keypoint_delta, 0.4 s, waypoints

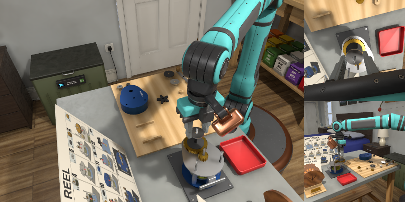R 106 505 436, 1 100 0, 94 -1 34, 41. Camera 1510, -3 66 75, 100 4 0

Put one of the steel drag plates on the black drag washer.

R500534500508500502493500497
